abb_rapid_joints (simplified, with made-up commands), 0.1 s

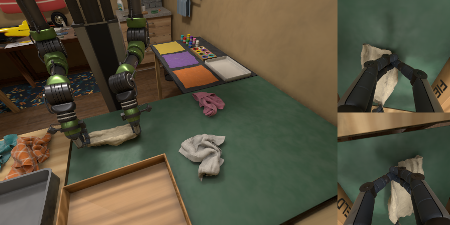R joints -10 -2 92 -9 -54 -164, 495 -158 54, -7 0 -100, -100 4 7, 0, tips 0 -3 144, 12 -1 145, -12 4 147. L joints -22 4 85 -18 -57 -148, 514 70 57, -7 0 -100, 100 7 -7, 0, tips 0 3 145, 12 1 146, -12 -4 147. Torso joints 737. Base. Camera 986 84 600, -69 21 -70, 32 95 -4
T_ROB_R: MoveAbsJ [-10.3,-2.4,91.9,-9.2,-54.1,-164.5], v10, fine, tool0;
T_ROB_R: g_MoveTo 0.0;
T_ROB_R: Set_thumb [0.0,-3.4,144.3];
T_ROB_R: Set_index [11.5,-0.8,145.0];
T_ROB_R: Set_middle [-11.5,3.9,147.4];
T_ROB_L: MoveAbsJ [-22.4,4.3,84.8,-18.3,-57.3,-148.3], v10, fine, tool0;
T_ROB_L: g_MoveTo 0.0;
T_ROB_L: Set_thumb [0.0,3.5,145.0];
T_ROB_L: Set_index [11.5,1.1,145.7];
T_ROB_L: Set_middle [-11.5,-4.3,147.3];
Set_torso [737.4];
Set_base [0.0,0.0,0.0];

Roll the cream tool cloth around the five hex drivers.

T_ROB_R: MoveAbsJ [-10.3,-2.6,92.3,-9.2,-54.3,-164.5], v20, fine, tool0;
T_ROB_R: Set_thumb [0.0,20.8,128.7];
T_ROB_R: Set_index [11.5,-17.7,134.9];
T_ROB_R: Set_middle [-11.5,-19.5,133.7];
T_ROB_L: MoveAbsJ [-22.5,4.1,85.3,-18.2,-57.5,-148.4], v20, fine, tool0;
T_ROB_L: Set_thumb [0.0,-22.6,128.1];
T_ROB_L: Set_index [11.5,20.0,134.1];
T_ROB_L: Set_middle [-11.5,19.1,134.5];
Set_base [0.0,-0.3,0.0];
